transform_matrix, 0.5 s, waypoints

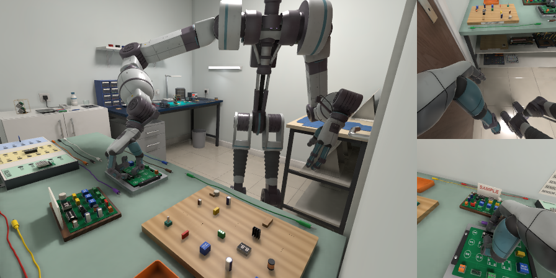R 521 -501 30, 21 28 -94, 76 -65 -3, 6, tips 23 39 133, 26 76 136, 9 55 82. L 256 187 50, -40 -26 -88, -91 25 34, 119, tips 21 14 152, 30 -130 154, 6 -130 154. Base. Camera 1132 -182 376, -95 -8 -31, -9 100 2
right matrix: 0.619 0.757 0.210 0.521 0.704 -0.653 0.279 -0.501 0.348 -0.025 -0.937 0.030; gripper: 0.006; thumb: 0.023 0.039 0.133; index: 0.026 0.076 0.136; middle: 0.009 0.055 0.082
left matrix: -0.128 -0.907 -0.401 0.256 -0.933 0.247 -0.262 0.187 0.337 0.341 -0.878 0.050; gripper: 0.119; thumb: 0.021 0.014 0.152; index: 0.030 -0.130 0.154; middle: 0.006 -0.130 0.154
base: 0.000 0.000 0.000

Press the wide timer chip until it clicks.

right matrix: 0.616 0.757 0.217 0.520 0.710 -0.653 0.264 -0.503 0.342 -0.009 -0.940 0.040; gripper: 0.000; thumb: 0.024 0.045 0.133; index: 0.027 0.070 0.136; middle: 0.008 0.054 0.093
left thumb: 0.021 0.013 0.152
